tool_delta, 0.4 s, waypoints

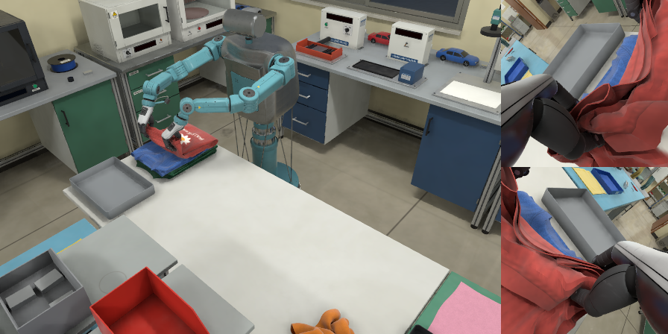R -549 1081 1741, 3 100 5, -49 6 -87, 0, tips 24 43 121, 20 66 124, 6 48 126. L -408 1081 1604, 5 100 3, 86 -6 50, 3, tips 18 -26 124, 21 -44 123, 5 -43 123. Base. Camera 1204, -3 60 80, 100 4 0

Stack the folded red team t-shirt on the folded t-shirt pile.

R499506506501500500500t495516492i500495499m499488493 L498494506498500500497t501470490i498517490m500507496 B500500500
